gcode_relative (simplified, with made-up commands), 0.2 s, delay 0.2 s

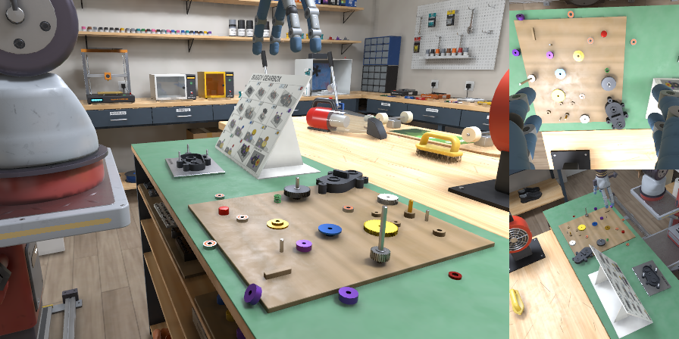R 617 69 323, 0 0 -100, 0 100 0, 126, tips 18 -74 147, 18 74 147, -18 74 147, -18 -74 147. Base. Camera 288 -541 289, 39 88 -27, 91 -41 0

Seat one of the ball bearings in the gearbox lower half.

G91 G1 X-7.8 Y13.0 Z-12.5 A-0.2 B-0.8 C-8.7 S120.9
M100 (thumb) 0.0 6.6 0.0
M100 (index) 0.0 -6.6 0.0
M100 (middle) 0.0 -6.6 0.0
M100 (ring) 0.0 6.6 0.0
